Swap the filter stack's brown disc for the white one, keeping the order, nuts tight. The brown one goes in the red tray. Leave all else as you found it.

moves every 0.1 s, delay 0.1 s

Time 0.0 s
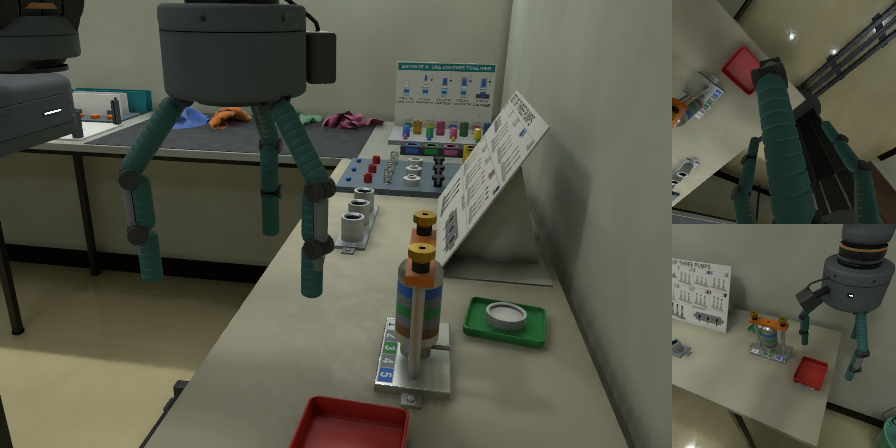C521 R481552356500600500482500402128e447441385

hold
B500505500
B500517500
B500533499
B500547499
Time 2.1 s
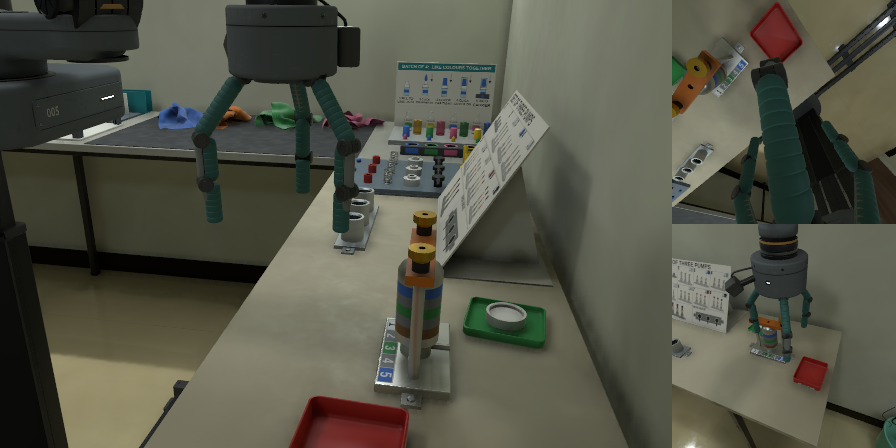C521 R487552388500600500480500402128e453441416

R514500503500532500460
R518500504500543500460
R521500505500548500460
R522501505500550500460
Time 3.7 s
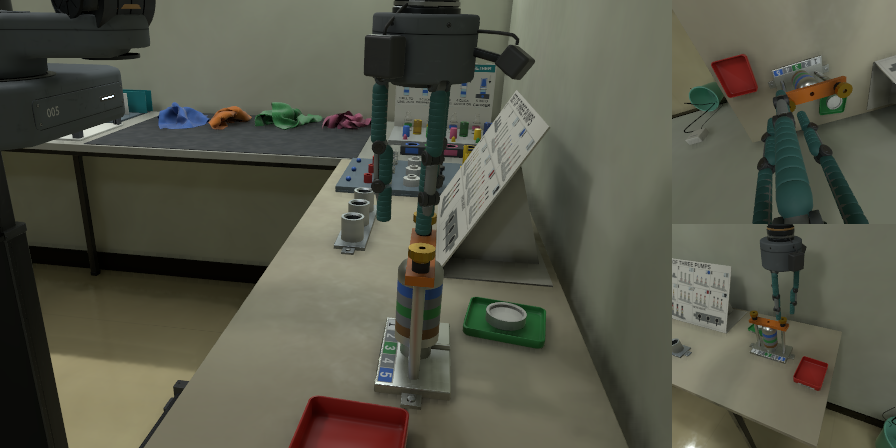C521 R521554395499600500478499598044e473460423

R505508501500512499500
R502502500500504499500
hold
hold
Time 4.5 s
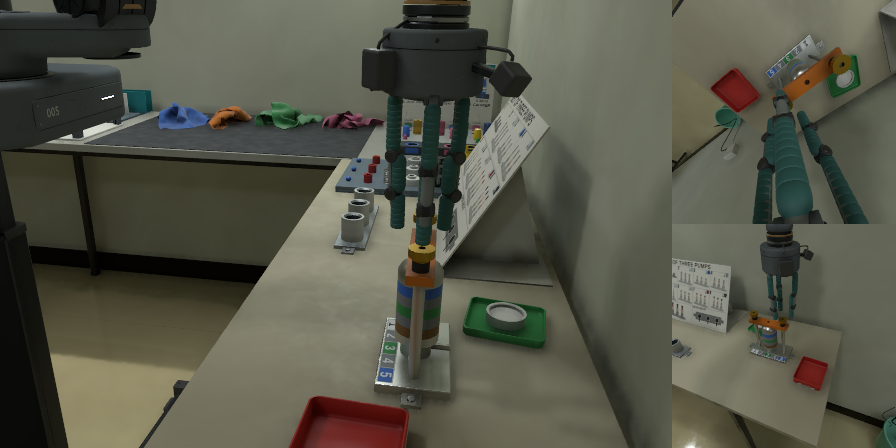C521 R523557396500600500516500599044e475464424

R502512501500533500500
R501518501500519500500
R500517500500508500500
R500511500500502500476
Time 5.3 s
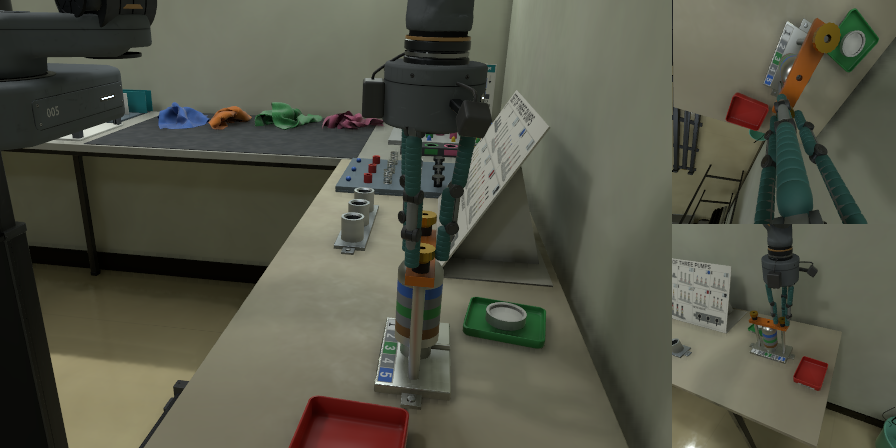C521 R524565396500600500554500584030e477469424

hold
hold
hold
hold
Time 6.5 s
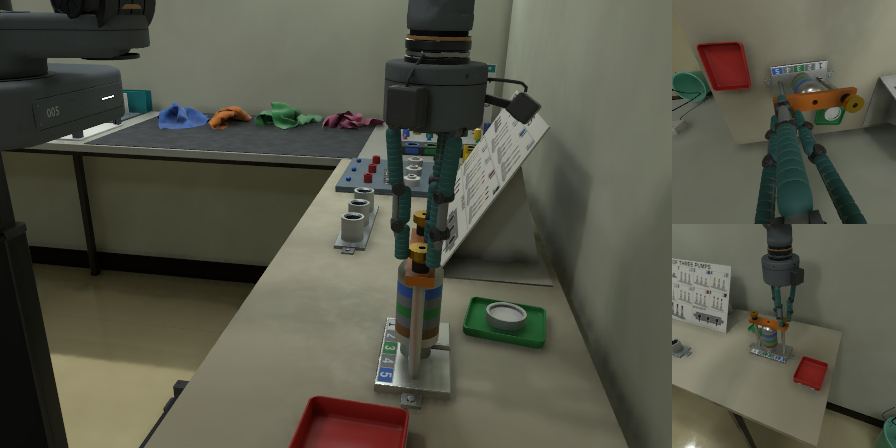C521 R524565396499600500456500590028e478466422

R500499500501440500500
R500499500501439500500
R500499500501439500500
R500499500501440500500
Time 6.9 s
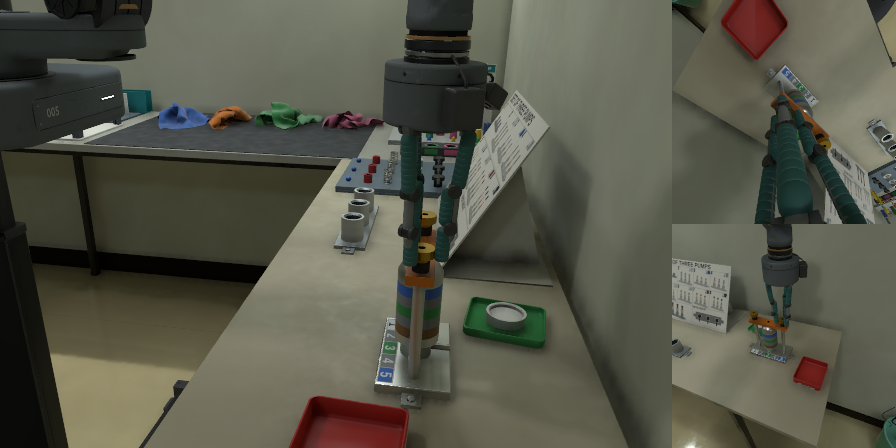C521 R524565396500600500401500511028e478464420

R500499500501440500500
R500499500501439500500
R500499500501439500500
R500499500501440500500
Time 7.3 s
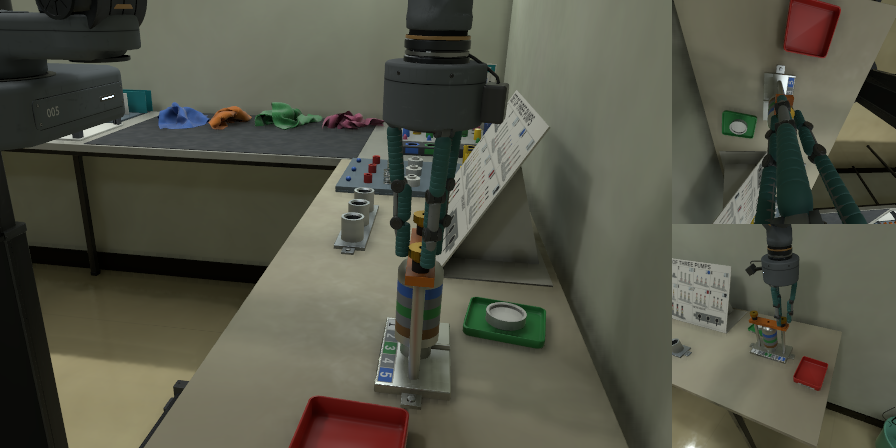C521 R524565396500600500430499429028e478463418

R500499500501440500500
R500499500501439500500
R500499500501439500500
R500499500501440500500
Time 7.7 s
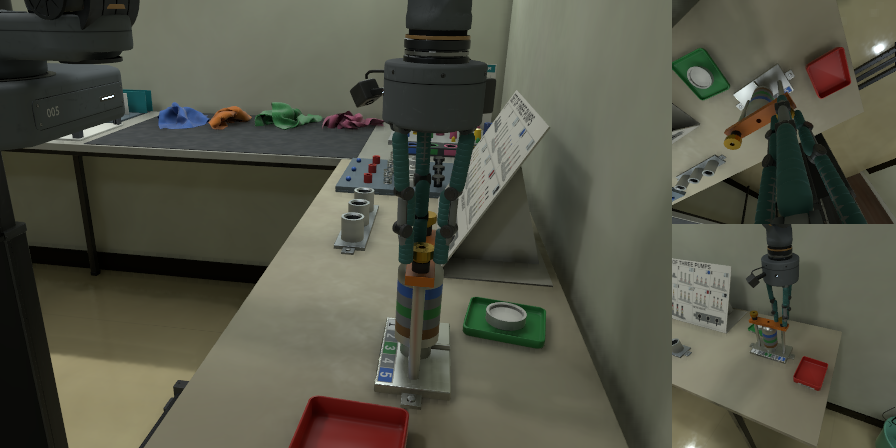C521 R524565396500600500512500401028e477462416

R500499500501440500500
R500499500500439500500
R500499500500439500500
R500499500501440500500
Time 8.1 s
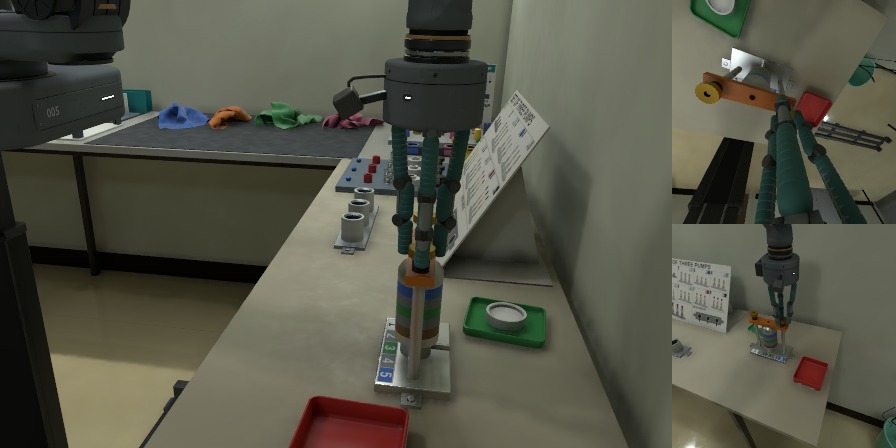C521 R524564396500600500578500438028e477461414

R500499500501444500510
R500499500500465500508
R500499500500492500500
R500500501500524500500
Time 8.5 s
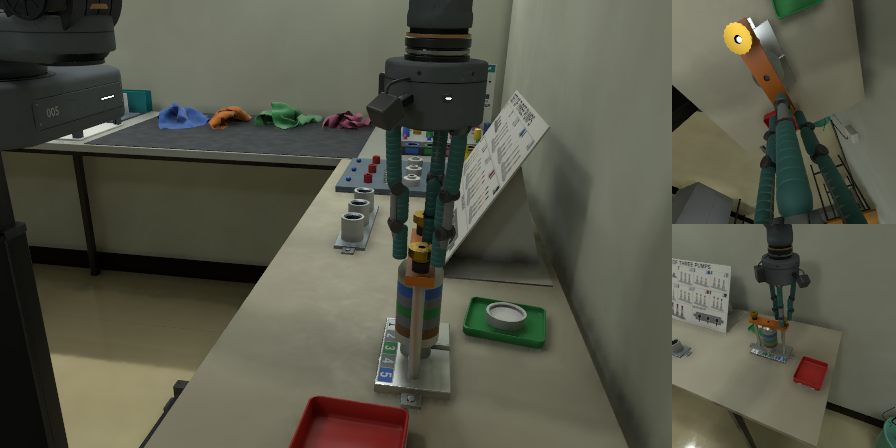C521 R524564396500600500600500508036e476462412

R500500500500548500500
R500500500500559500500
R500500500500561500500
R500500500500561500500e503501508
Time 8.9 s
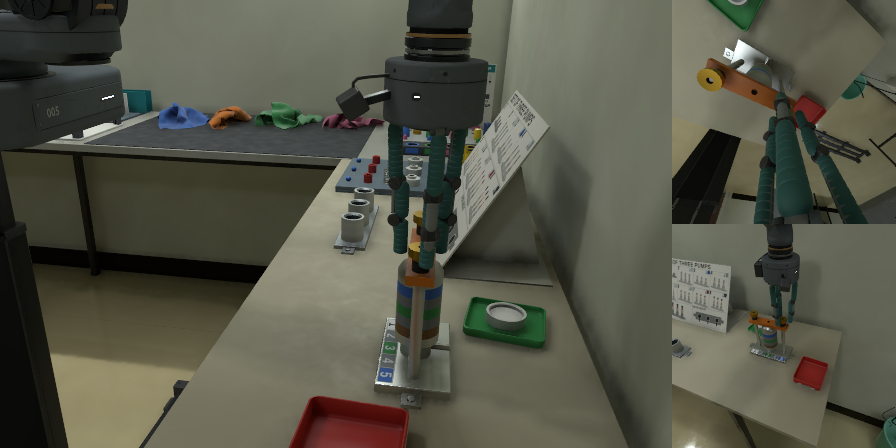C521 R524564396500600500582500443036e476461413

R500500500500560501500
R500501501499560501500
R500500500499560500500
R499500500499560500500
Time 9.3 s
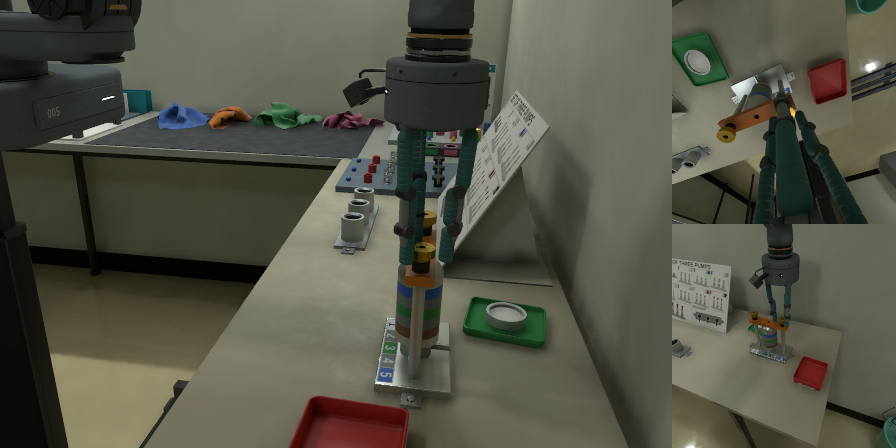C521 R524564396500600500507500400036e477462416

R500500500500560500500
R500500500500560500500
R500500500500561500500
R500500500499561500500
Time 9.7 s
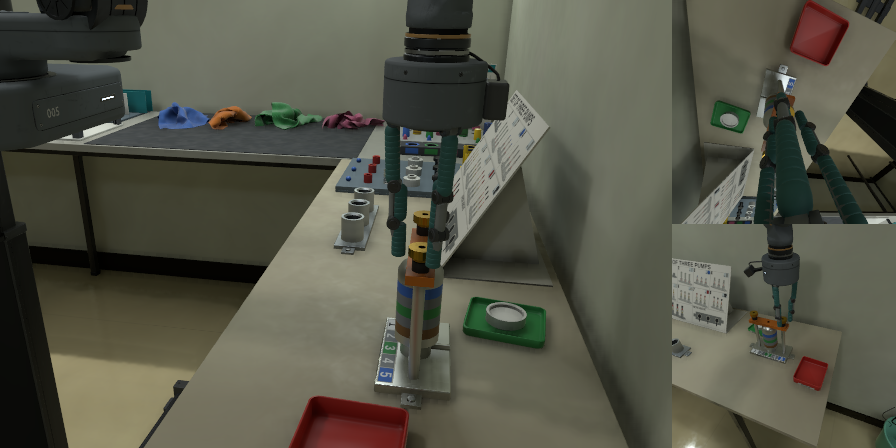C521 R524564396500600500426500432036e477463418

R500500500499560501500
R500500500500560501500
R500500500500560500500
R500500500499560500500
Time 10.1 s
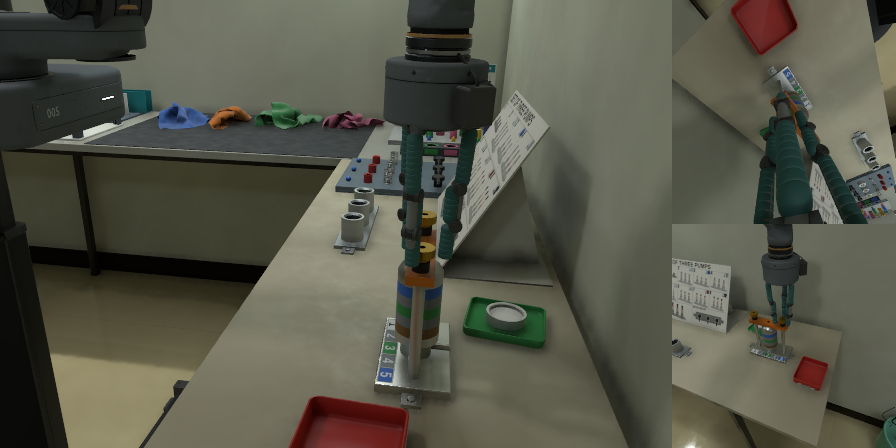C521 R524564396500600500401500515036e478464420

R500500500499560500500
R500501500499560500500
R500500500500560500500
R500500500500560500500
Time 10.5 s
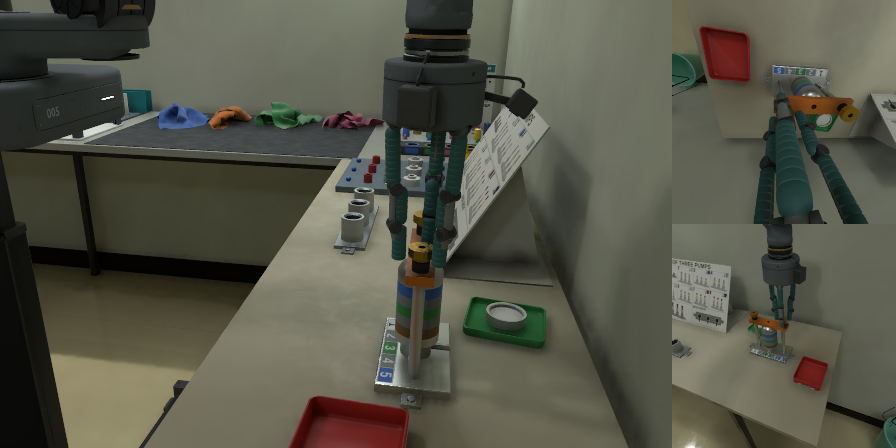C521 R524564396500600500450500586036e478466422

R500500500500561501500
R500500501500561501500
R500500500499556500484
R500500500499534500500
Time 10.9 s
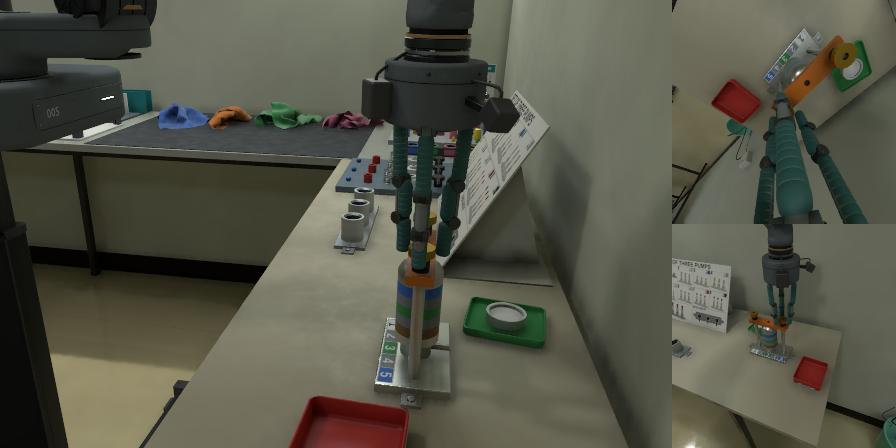C521 R524564396500600501536499593036e477468423

R500500500500507500500
R500500500500476500500
R500500500500452500500
R500500500500441500500
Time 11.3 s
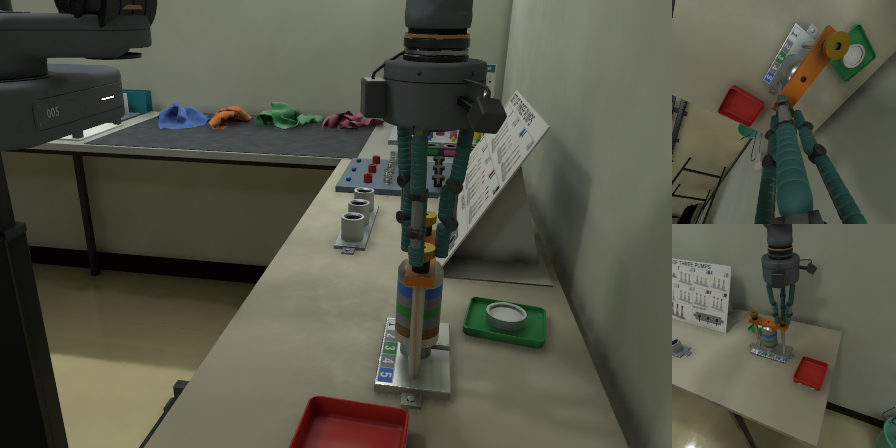C521 R524564396500600500531500595028e477468424

R500500500500439500500
R500500500500440500490
R500500500500440500500
R500500500500440500500
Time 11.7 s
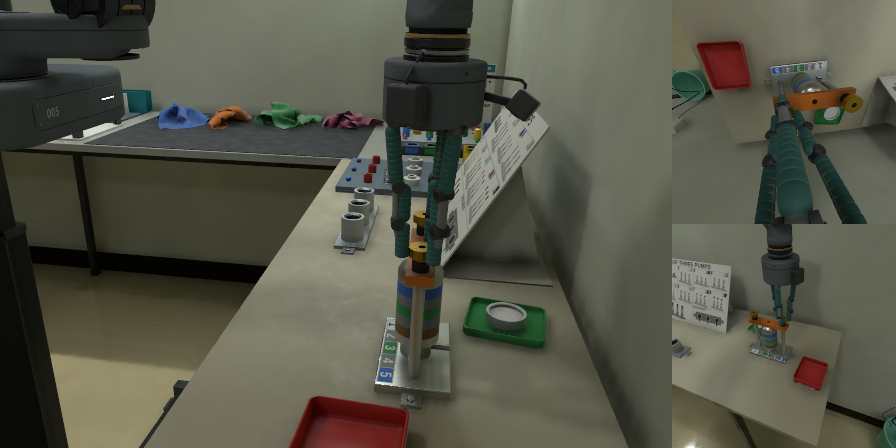C521 R524564396500600500446500584028e477466422

R500500500501440500500
R500500500501439500500
R500500500501439500500
R500500500501440500500
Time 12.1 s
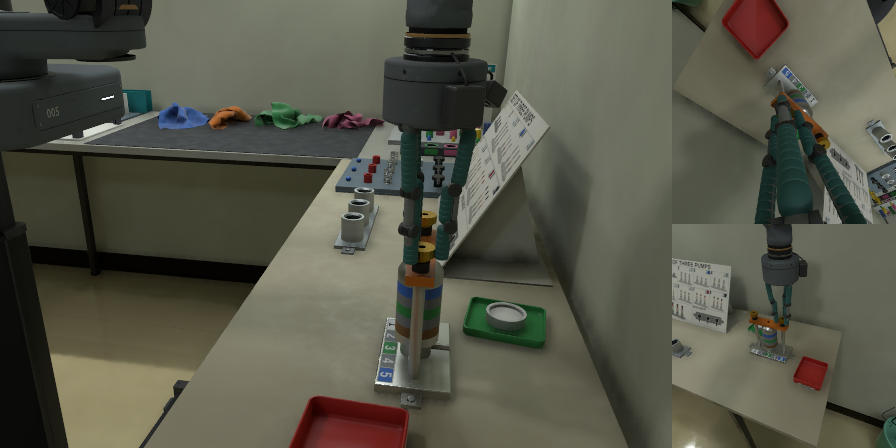C521 R524564396500600500400500510027e478464420

R500500500501440500500
R500500500501440500500
R500500500501440500500
R500500500501439500500
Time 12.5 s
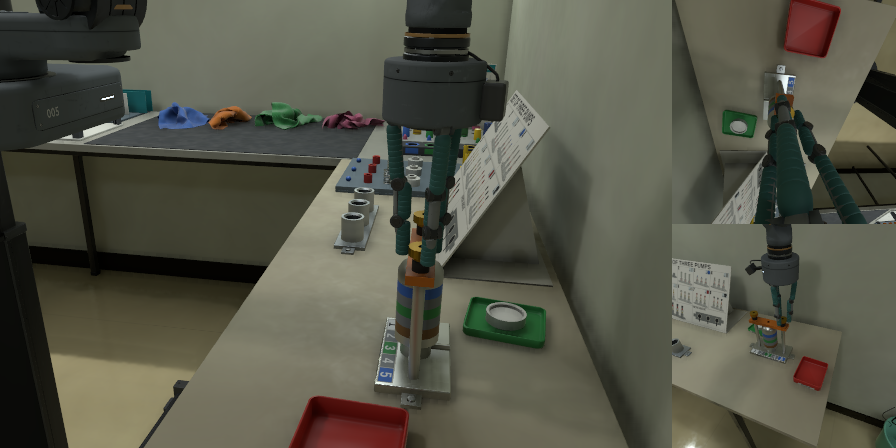C521 R524564396500600499430500429027e477462418

R500500500501439500500
R500500500501440500500
R500500500501440500500
R500500500501440501500
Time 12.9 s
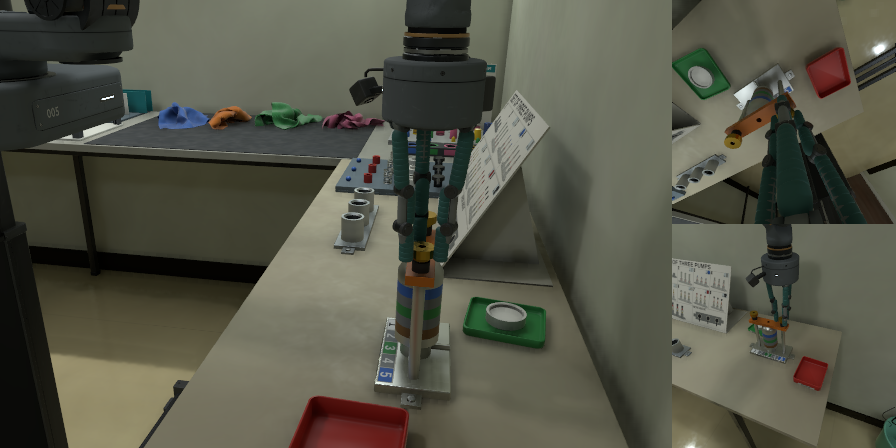C521 R524564396500600500512500401027e477461416

R500500500500440500500
R500500500500439500500
R500500500500439500500
R500500500500439500500
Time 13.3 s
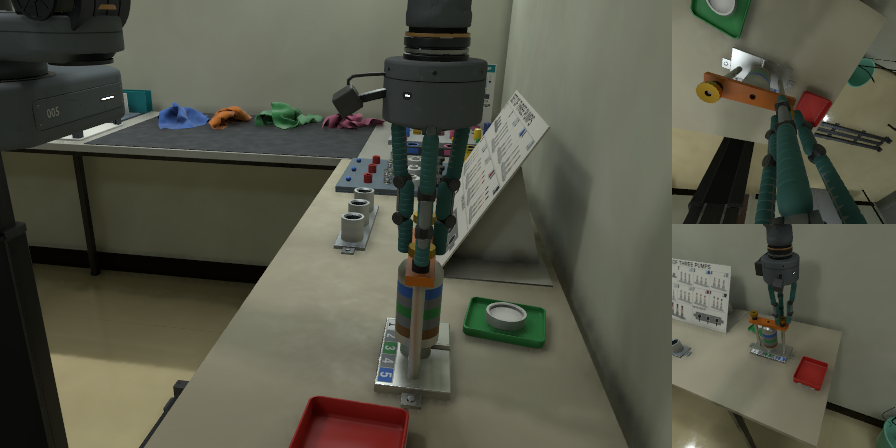C521 R524564396500600500585500447027e476461414

R500500500500444500510
R500500500500466500508
hold
hold
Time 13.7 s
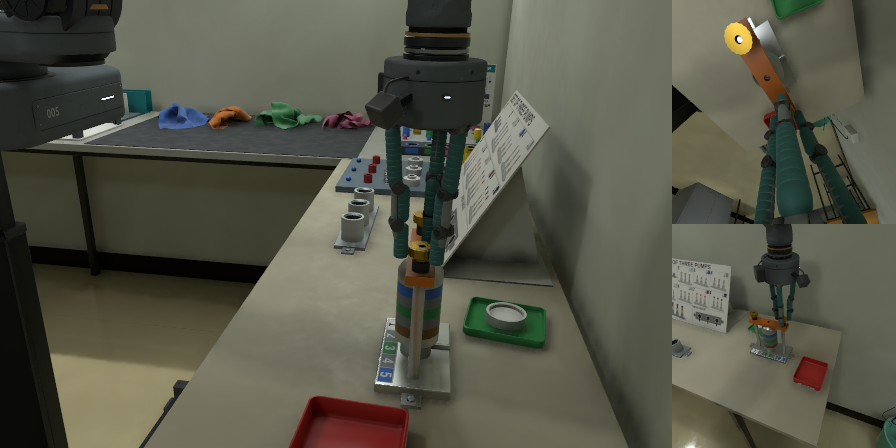C521 R524564396500600500600500508035e476461412

hold
hold
hold
R500500500500525500500
R500500500500550500500
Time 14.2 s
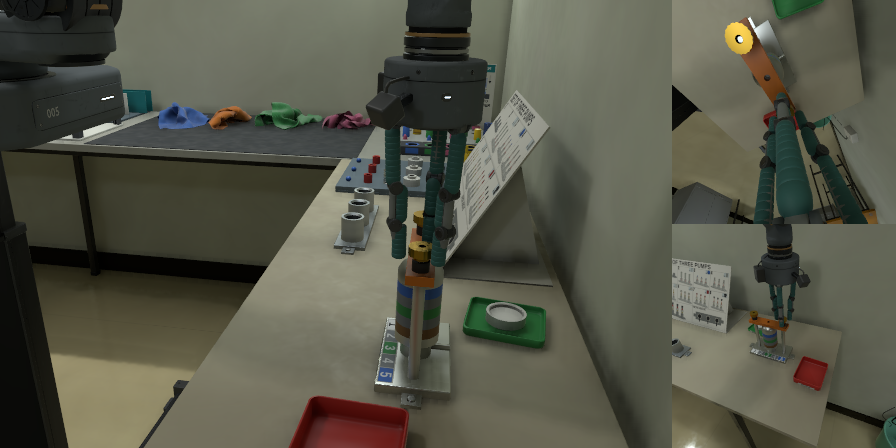C521 R524564396500600500600500504036e476461412

R500500500500560500500
R500500501500560500500
R500500500500560500500
R500500500500560501500e503502508
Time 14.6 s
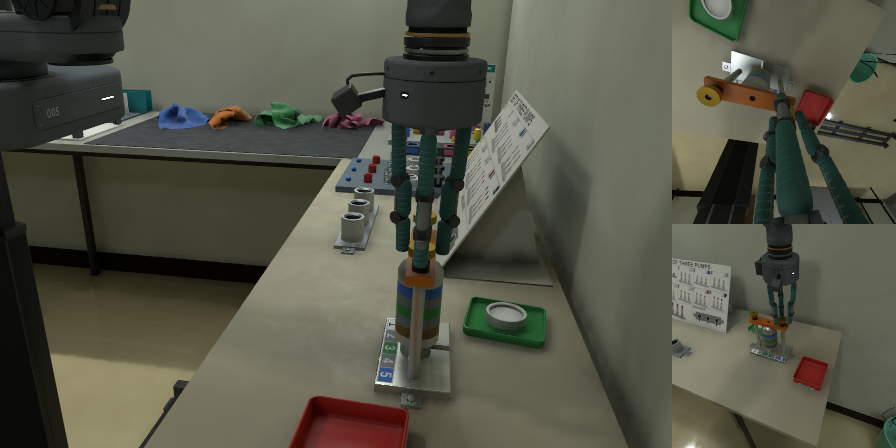C521 R524564396500600500567500426036e476461414

R500500500500560501500
R501500501499560500500
R500500500499561500500
R499500499500561500500
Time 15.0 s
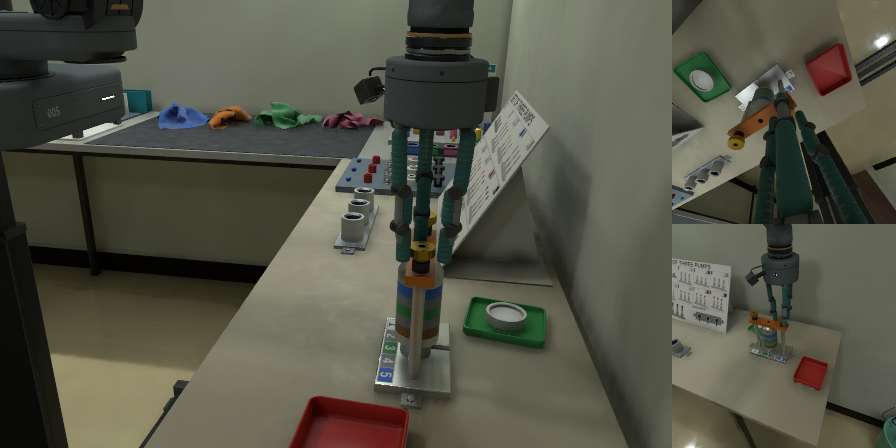C521 R524564397500600500485500401036e477462416

R500500499500560500500
R500500500499560500500
R500500501499560500500
R500500501500560500500
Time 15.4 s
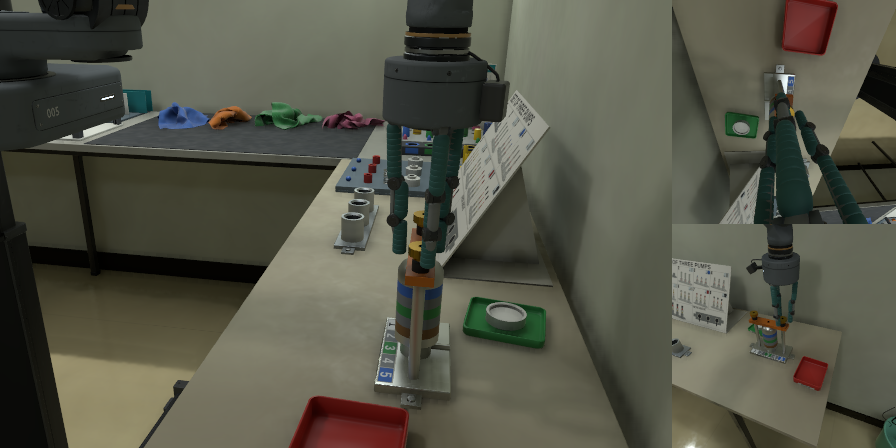C521 R524564396500600500419500441036e477463418

R500500500500560500500
R500500499500560501500
R501500500499561501500
R500500500499561500500
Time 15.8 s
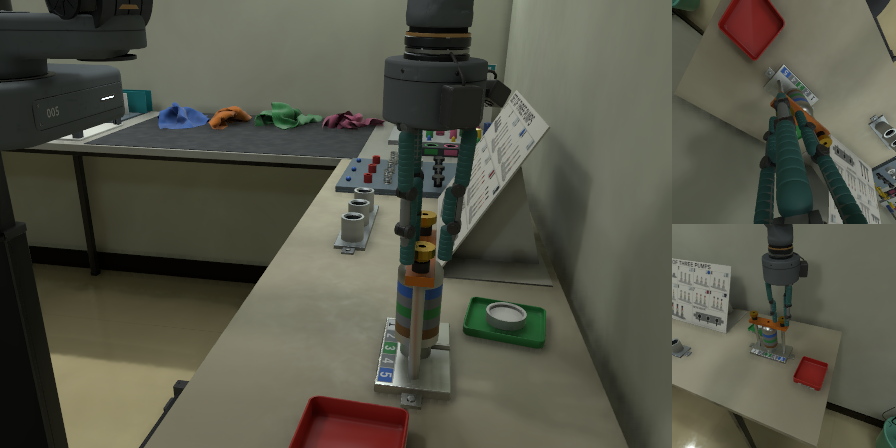C521 R524564396500600501407499537036e478464420

R500500501499560500500
R500500500499560500500
R500500500500560500500
R500500500500560500500
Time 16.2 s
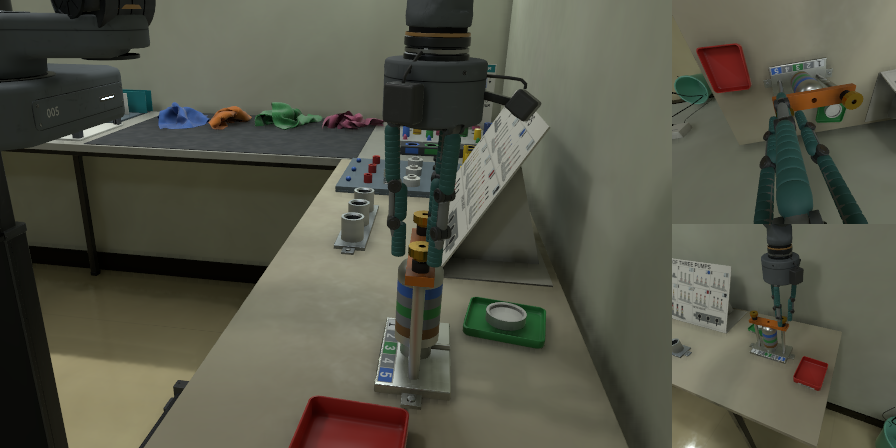C521 R524564396500600500470500596036e477466422

R500500500500560501500
R500500500499556501484
R500501500499535500500
R500501500500508500500
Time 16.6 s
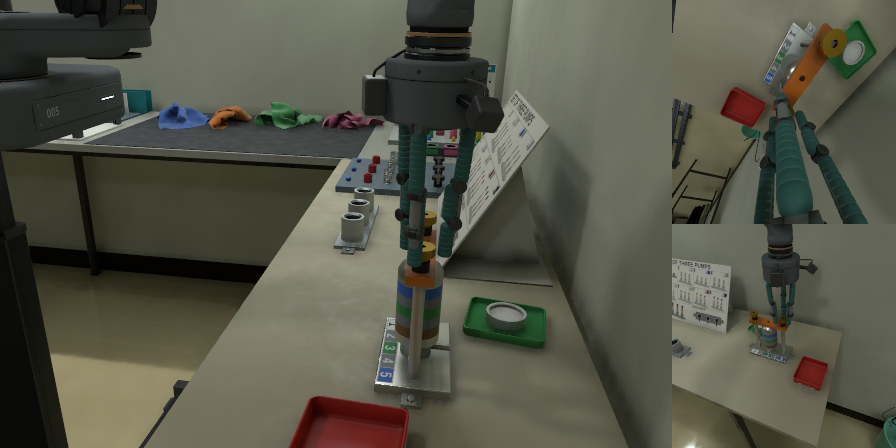C521 R524564396500600500550500586034e477469424

R500500500500476500500
R500500500500452500500
R500500500500441500500
R500500500501439500500
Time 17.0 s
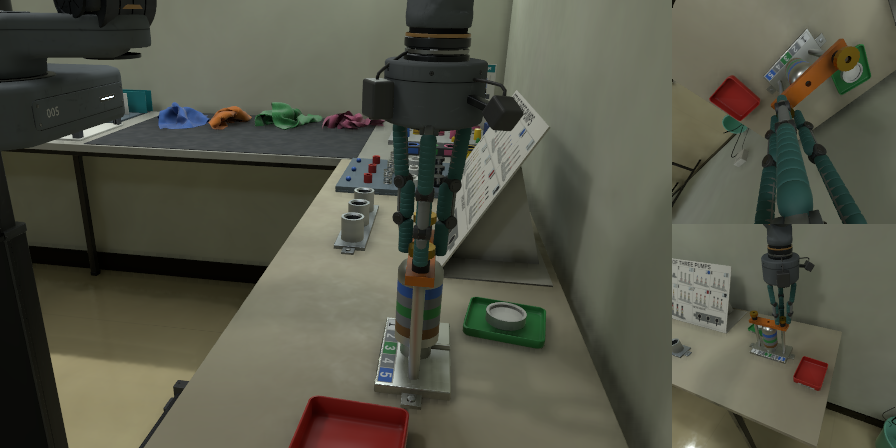C521 R524564396500600500510500599028e477468423

R500499500501439500500
R500499500501440500500
R500499500501440500500
R500499500501439500500
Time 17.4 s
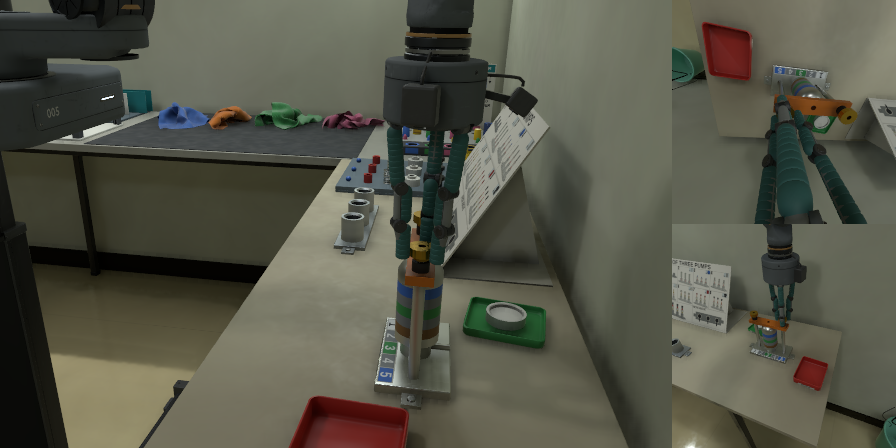C521 R524564396500600500428500570028e478465421

R500499500501439500500
R500499500501440500500
R500499500501440500500
R500499500501440500500
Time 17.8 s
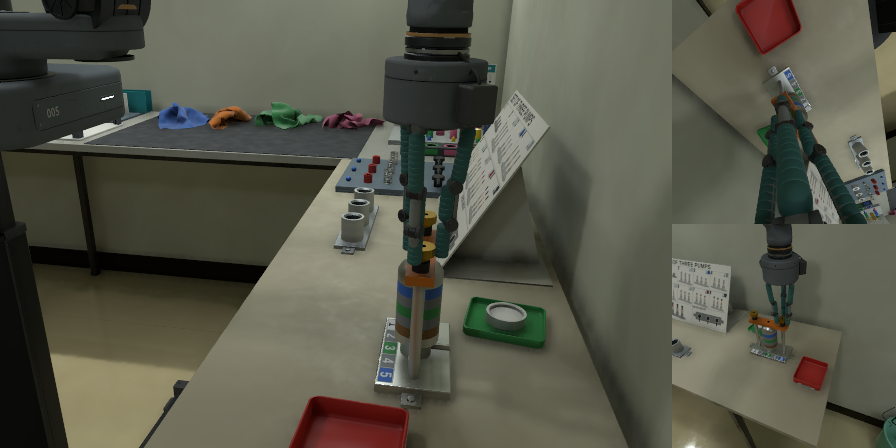C521 R524564396500600499401500488028e478463419

R500499500501440500500
R500499500501440500500
R500499500501439500500
R500499500501439500500
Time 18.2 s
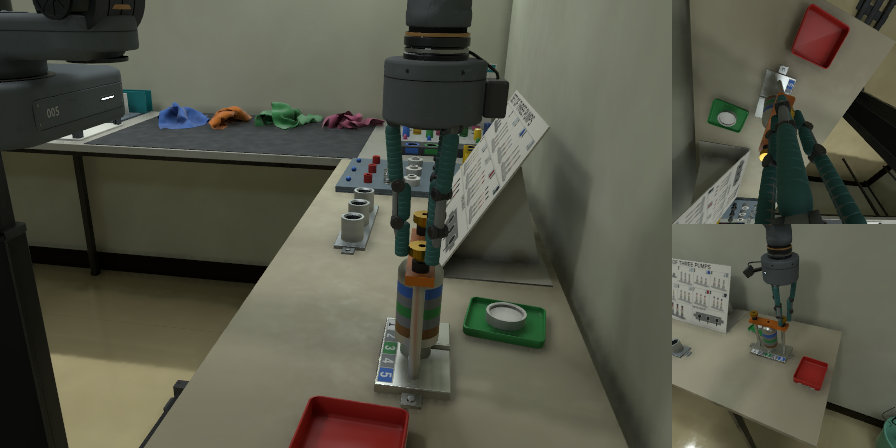C521 R524564396500600499447499415028e477462417

R500499500501440500500
R500499500501440500500
R500499500501440500500
R500499500500440500500
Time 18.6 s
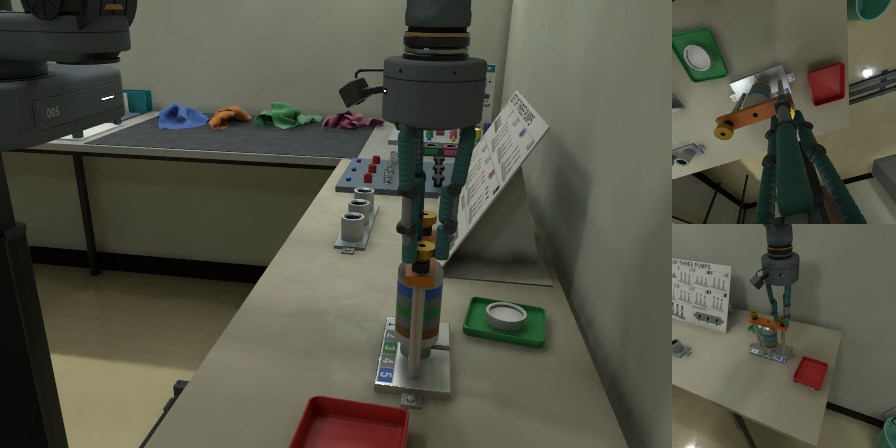C521 R524564396500600500534500406028e477461415

R500499500500439500500
R500499500500439500500
R500499500500440500500
R500499500500444500510
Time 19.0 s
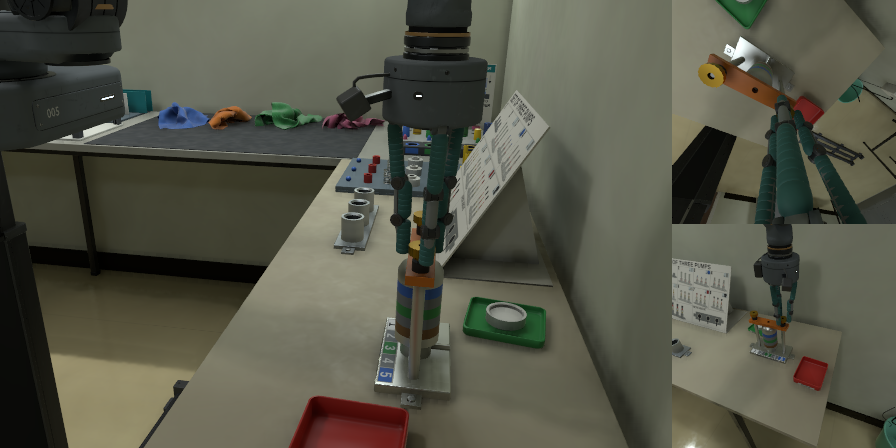C521 R524564396500600500595500467028e476461413

R500499500500465500508
R500500500500492500500
R500501500500524500500
R500500500500548500500
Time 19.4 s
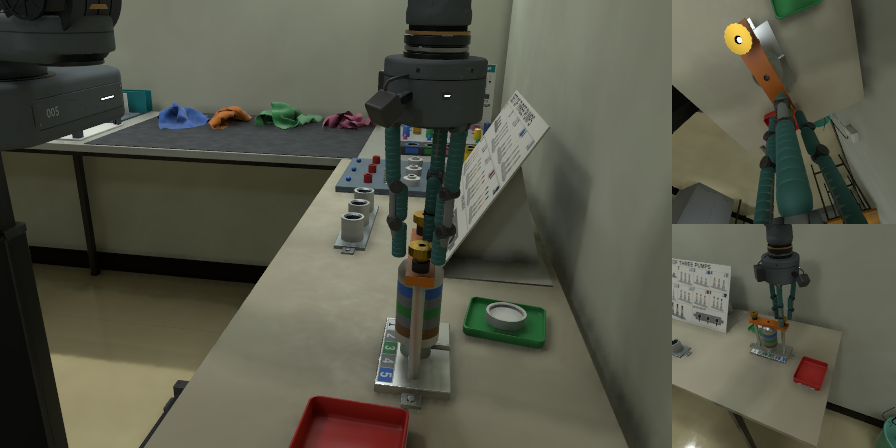C521 R524564396500600500600500502036e476461412

R500500501500559500500
R500500501500561501500
R500500500500561501500e504502508
R500500499500560500500
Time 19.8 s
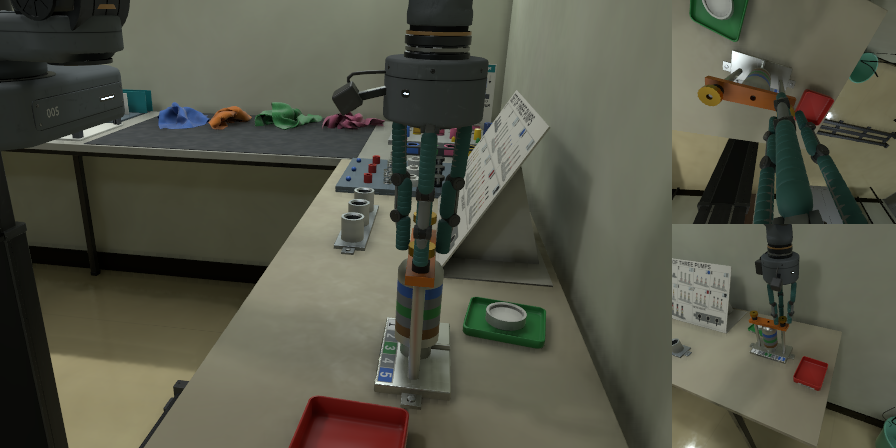C521 R524564396500600500575500434036e476461414

R500500501499560500500
R500500500499560500500
R500500500500560500500
R500500500500561500500
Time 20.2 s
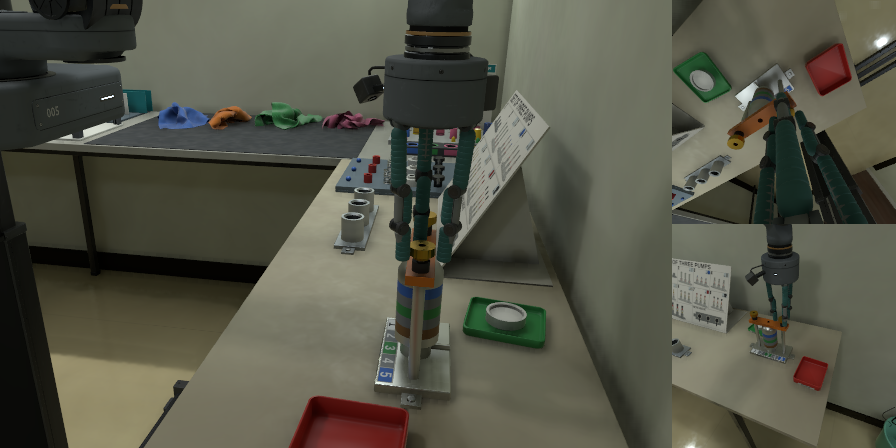C521 R524564396500600500485500401036e477462417

R500500500500561500500
R500500500499560501500
R500500500499560501500
R500500500499560500500
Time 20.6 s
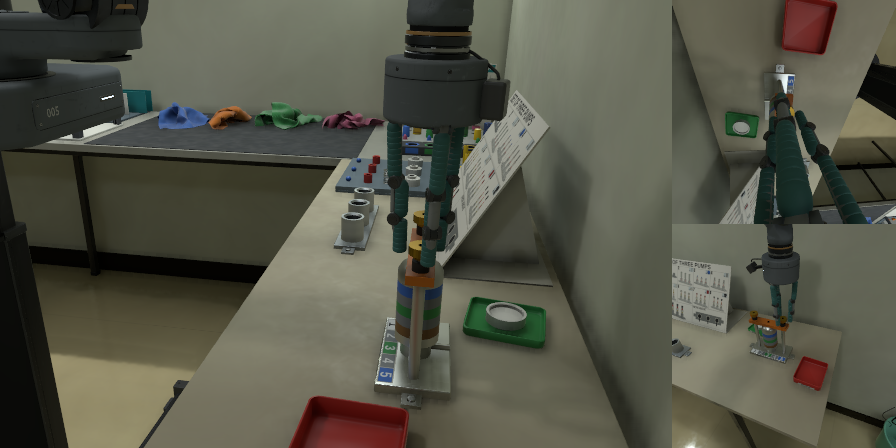C521 R524564396500600500413500450036e478463418

R500500500499560500500
R500500500500560500500
R500500500500560500500
R500500500499560500500
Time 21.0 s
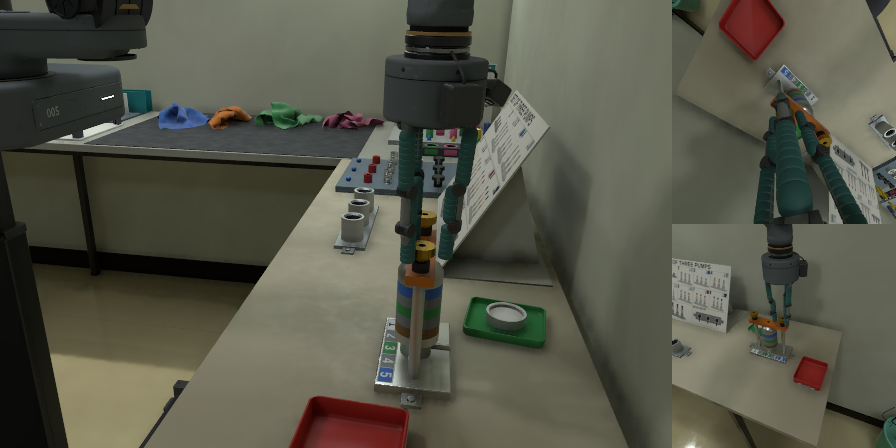C521 R524564396500600500407500537036e478464420

R500500500499560500500
R500500500500561500500
R500500500500561500500
R500500500500560501500
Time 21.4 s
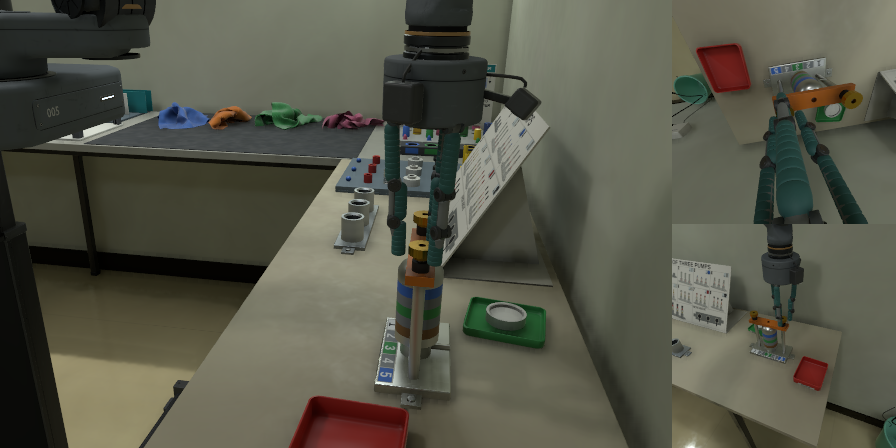C521 R524564396500600500471500596036e477466422

R500501500499560501500
R500501500499556501484
R500500500500534500500
hold
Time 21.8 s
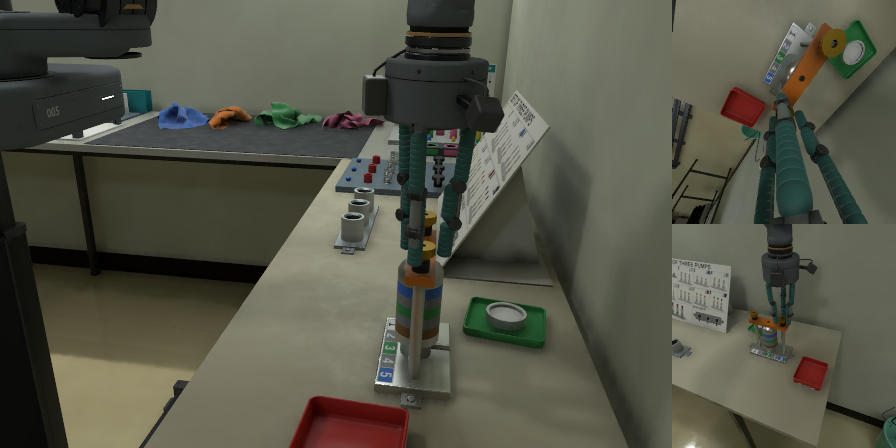C521 R524564396500600500545500590034e477469424

hold
hold
R500500500500475500500
R500499500500450500500
